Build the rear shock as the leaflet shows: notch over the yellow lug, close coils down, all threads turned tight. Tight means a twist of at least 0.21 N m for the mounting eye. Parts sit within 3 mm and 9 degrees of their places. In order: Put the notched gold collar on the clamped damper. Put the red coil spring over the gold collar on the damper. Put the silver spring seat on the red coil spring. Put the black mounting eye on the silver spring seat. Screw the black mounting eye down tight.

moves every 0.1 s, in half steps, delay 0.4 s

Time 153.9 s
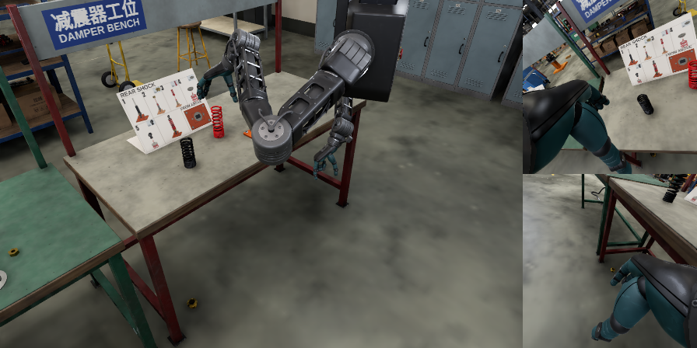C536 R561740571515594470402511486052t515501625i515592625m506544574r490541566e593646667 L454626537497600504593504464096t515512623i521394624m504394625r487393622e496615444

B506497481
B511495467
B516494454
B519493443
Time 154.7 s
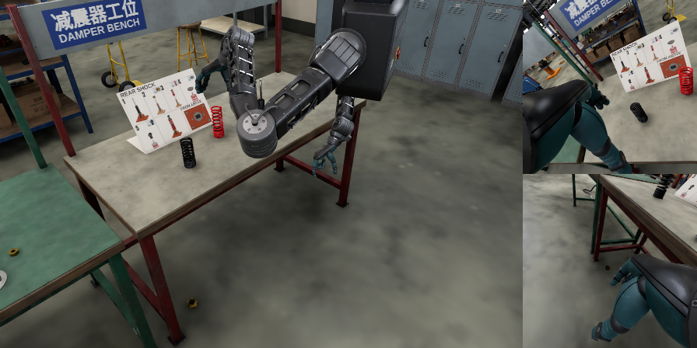C536 R560740576513594469401511494052t515501625i515592625m506544574r490541566e599646669 L450626551498600504590504456096t515512623i521394624m504394625r487393622e484615455

B528497425
B526498430
B523499436
B519501445
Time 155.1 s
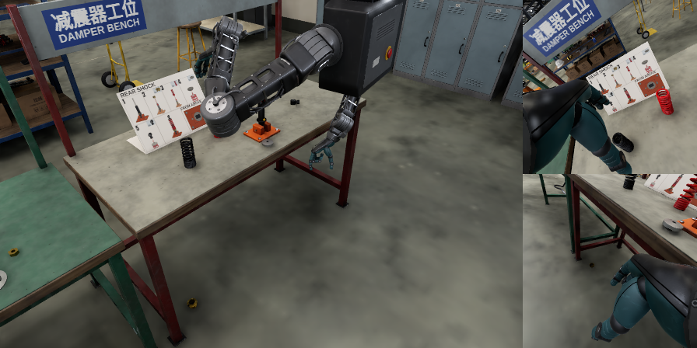C536 R558740588506594467402511515052t515501625i515592625m506544574r490541566e615646670 L445626586499600505579504439096t515512623i521394624m504394625r487393622e458615485

B515502456
B511501469
B506500482
hold
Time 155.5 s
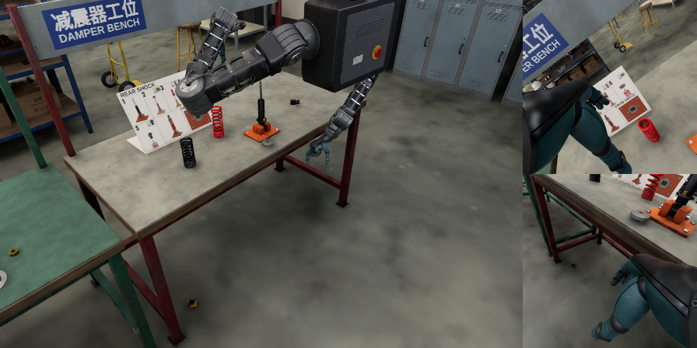C536 R556740599499594466407511535052t515501625i515592625m506544574r490541566e629646667 L445626621500600505564504423096t515512623i521394624m504394625r487393622e437615519

hold
hold
hold
hold
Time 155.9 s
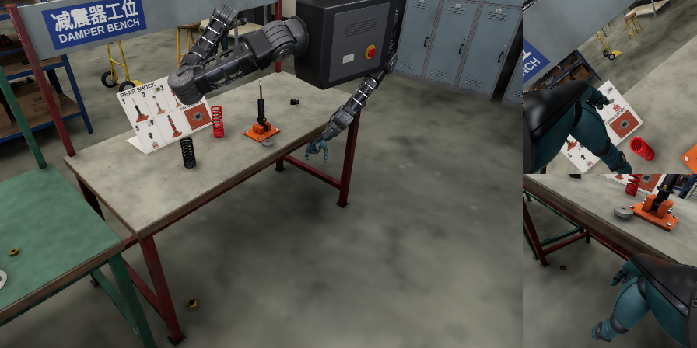C536 R555740604495594467411511544052t515501625i515592625m506544574r490541566e635646664 L447626636500600505556504417096t515512623i521394624m504394625r487393622e429615536

hold
hold
Lr500501500
Li501500500m501500500r500518501
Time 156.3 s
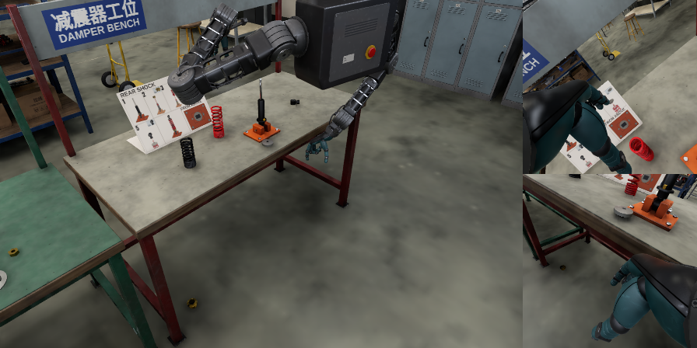C536 R555740603495594467411511544052t515501625i515592625m506544574r490541566e635646664 L447626636500600505556504417096t515512623i521394624m504394625r487393622e429615535

Li502500500r501547490
Li502500500m502500500r502563461
Lr502544450
Lr502518457
hold
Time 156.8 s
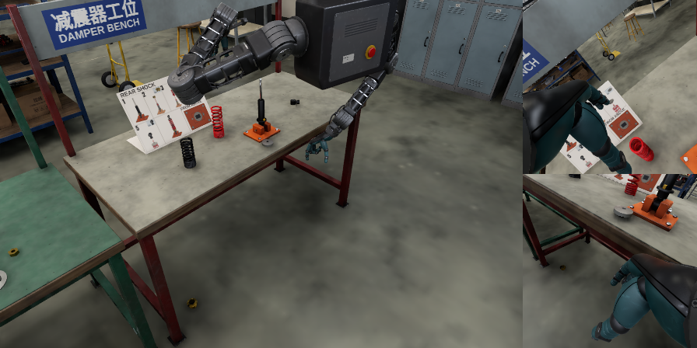C536 R555740603495594467411511544052t515501625i515592625m506544574r490541566e635646664 L447626636500600505556504417096t515512623i522395624m504394625r488405623e429615535

hold
L496522499502488498500t500496501i501506501m500505500r500500498
L490548501506474497500t500488501i501513501m500512500
L486572502511462495500i500507501m500512500
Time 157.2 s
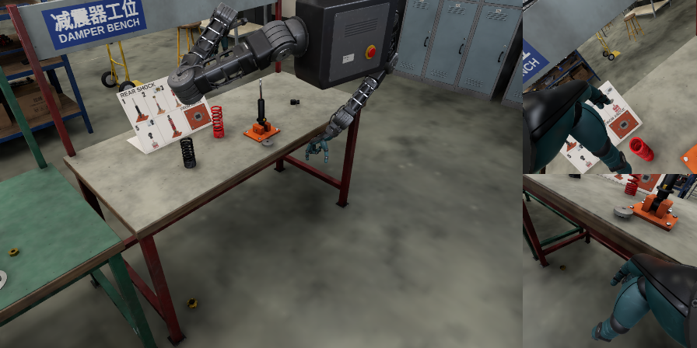C536 R555740603495594467411511544052t515501625i515592625m506544574r490541566e635646664 L447626636500600505556504417096t515512623i523394624m506394625r490460570e429615535

L482586501513452494500t500494500i500505500m500505500
L482594501513448494500t500499500i500501500m500501500
L482596501513448494500t500493501i500506500m500504500r500500499
L482598501513448494500t500498500i500502500m500503500
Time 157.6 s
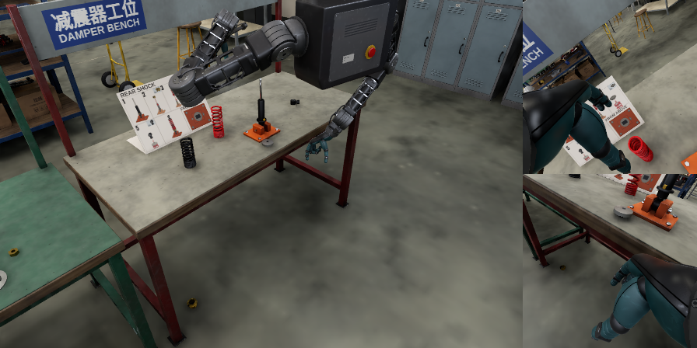C536 R555740603495594467411511544052t515501625i515592625m506544574r490541566e635646664 L446633636501600508566506425086t515504624i524404626m506402625r490460566e430617534

L483598504513448496500t500493500i500502500m500503500
L485594508510458497500t500502500i500499500m500499500e533550513
L488590511506470497500t500502500m500499500r500500501e529540512
L492574511504484499500e523530509
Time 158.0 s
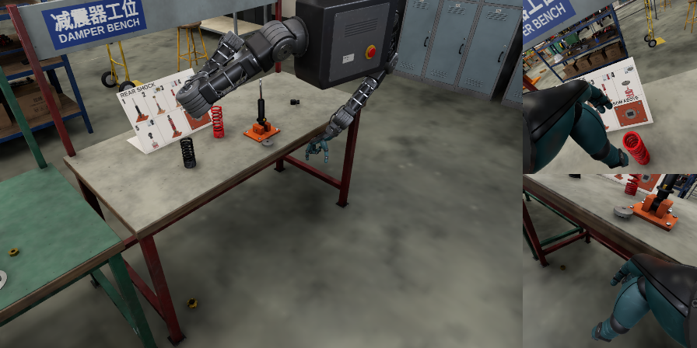C536 R555740603496594467411511544052t515501625i515592625m506544574r490541566e635646664 L442653637501598518589507455075t515498625i524408626m506407625r490460566e435626532

L498554512502494500500e515520508
L501528506
L500508502
hold
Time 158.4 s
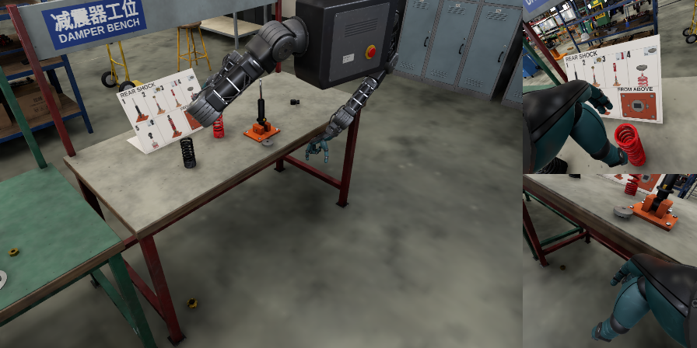C536 R555740603495594467411511544052t515501625i515592625m506544574r490541566e635646664 L438673639498597525598506482076t515498625i524408626m506407625r490460566e442637534

hold
L490522503
L479546507
L481558509
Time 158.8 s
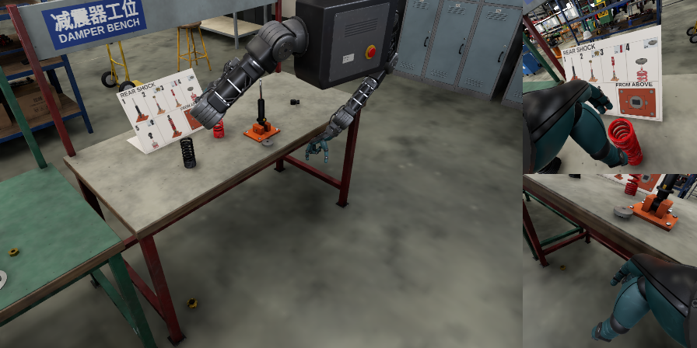C536 R555740603495594467411511544052t515501625i515592625m506544574r490541566e635646664 L438678640497597525598507483076t515499625i524408626m506407625r490460566e444639535

L486558510t500496500i500504500m500505500
L493550509
L499538510t500496500i500504500m500505500
L499520506t500496500i500504500m500505500
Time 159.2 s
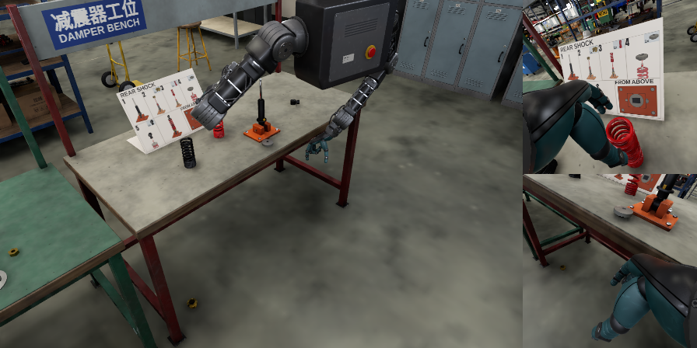C536 R555740603495594467411511544052t515501625i515592625m506544574r490541566e635646664 L436684641497597525598507483076t515499625i524408626m506407625r490460566e445640535

Lt500496500i500504500m500505500
Lt500496500i500504500m500505500
Lt500496500i500504500m500505500
Lt500496500i500504500m500505500
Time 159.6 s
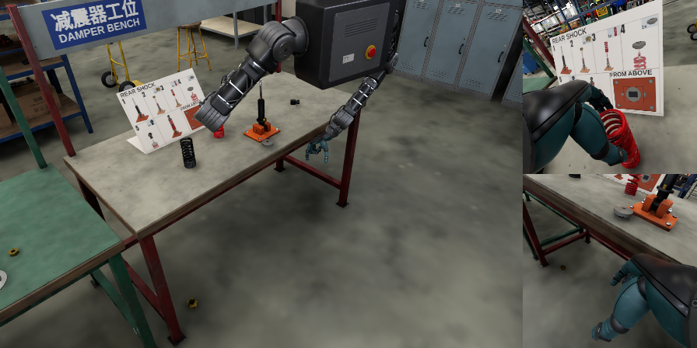C536 R555740603495594467411511544052t515501625i515592625m506544574r490541566e635646664 L434694643498597525598507483067t515495625i524412626m506413625r490460566e447643536

Lt500496500i500505500m500505500
Lt500496500i500505500m500505500
L500500500t500501500i500505500m500505500
Li500505500m500505500
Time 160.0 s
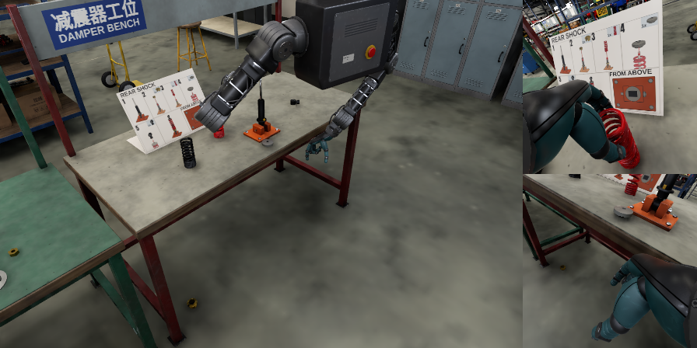C536 R555740603495594467411511544052t515501625i515592625m506544574r490541566e635646664 L434694643497597525598507483057t515490625i524417626m506419625r490460566e447643536

Li500506500m501500500
Lt500499500i500501500m500501500
Lt501485499i499505499m500506498r500500498
Lt502473495i499511497m500512496r500500497
Lt502465492i498517496m500517494
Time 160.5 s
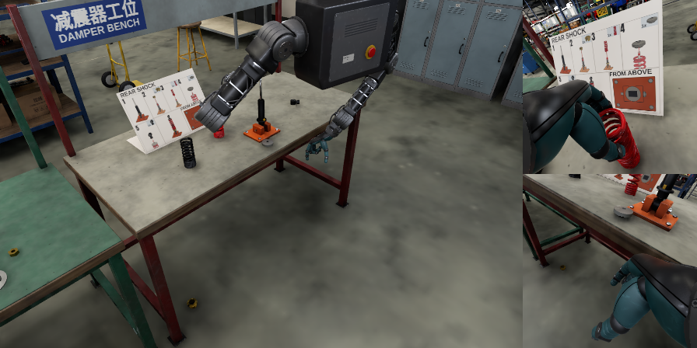C536 R555740603495594467411511544052t515501625i515592625m506544574r490541566e635646664 L434694643497597525598507483050t515490625i524424626m506425626r490460566e447643536

Lt502467492r500500497
Lt502466492i498519496m499518495r500500497
hold
Lr500500497
L500496500
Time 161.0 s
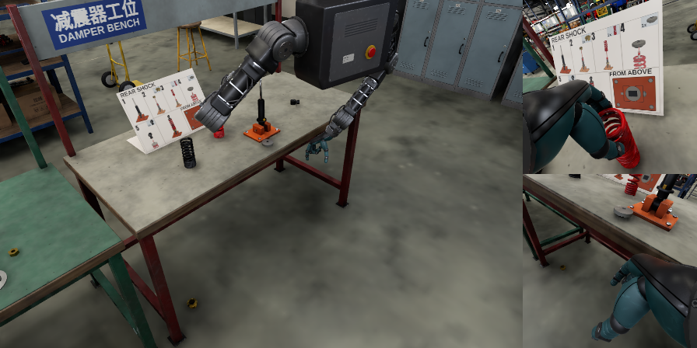C536 R555740603495594467411511544052t515501625i515592625m506544574r490541566e635646664 L434694643498597525598507483046t515486624i524425625m506425625r490460564e447643536

L498474500500498500500r500499497e488488502
L492448499
L480428499500496500500
L473422494500494500500t503465491i498517496m500517494r500499498
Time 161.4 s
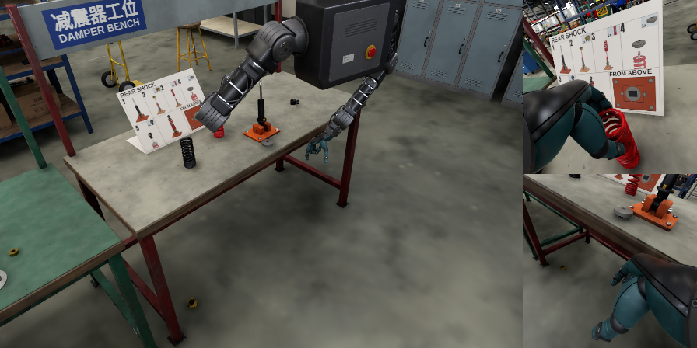C536 R555740603495594467411511544052t515501625i515592625m506544574r490541566e635646664 L434694643498597525598507483046t515487625i524426626m506426625r490460560e447643536

L463422489500492500500
L450424483500490500500
L433426476500486500500r500499499
L420428469500482500500e474460486
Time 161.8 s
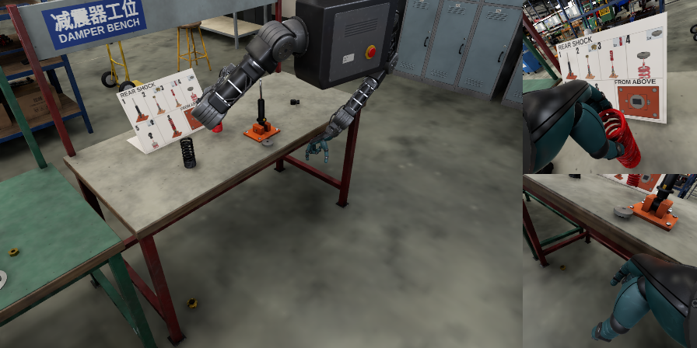C536 R555740603495594467411511544052t515501625i515592625m506544574r490541566e635646664 L432683642497597525599506486046t515487625i524426626m506426626r490459558e445640536

L414436462500478500500e474458480
L411442455500478502500e479460479
L410452449498476500500e482462473
L409458443498476500500e484460471
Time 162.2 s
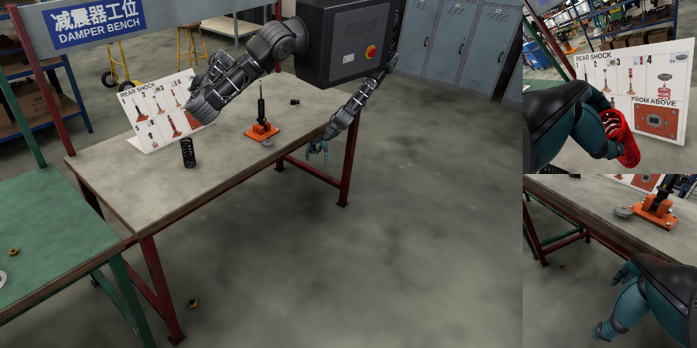C536 R555740603495594467411511544052t515501625i515592625m506544574r490541566e635646664 L420668638495597525600506494046t515487625i523426626m506426626r490457556e440635535

L410462437500474502500e488460468
L413468431500474502500e493464467
L417472428500474500500e493460465
L420476424500472500500e493458465
